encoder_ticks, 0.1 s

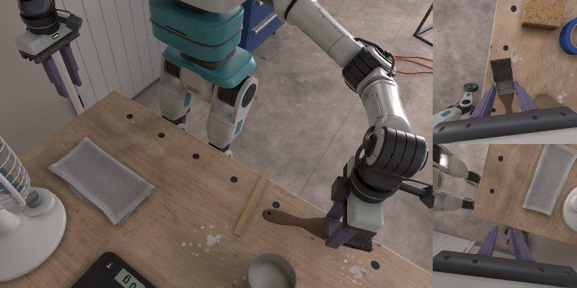R joints 101 25 -95 94 -80 88 -31, 467 -84 115, 0 0 -100, 99 15 0, 38. L joints 36 71 -13 70 -114 106 -85, 402 628 72, 0 1 -100, 94 34 0, 50. Torso joints 383. Camera 769 559 665, -53 -33 -78, -57 82 5
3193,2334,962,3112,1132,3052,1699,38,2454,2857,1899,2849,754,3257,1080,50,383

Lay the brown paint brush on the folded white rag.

3192,2335,961,3112,1132,3051,1698,38,2502,2848,1807,2939,802,3256,1181,40,383
